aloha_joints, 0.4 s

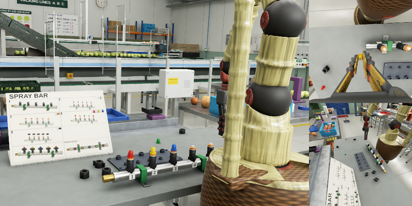R joints 25 -11 39 119 -1 32 -23, 361 -155 991, 0 -1 -100, 1 100 -1, 15. Torso joints 265. Base. Camera -601 763 1337, 85 -50 -18, -50 -87 4
[0.432, -0.184, 0.676, 2.074, -0.022, 0.565, -0.406, 0.11, 0.265, 0.000, 0.000, 0.000]

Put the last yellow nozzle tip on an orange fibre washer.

[0.182, -0.282, 0.633, 2.152, 0.001, 0.637, -0.175, 0.00, 0.265, 0.000, 0.000, 0.000]
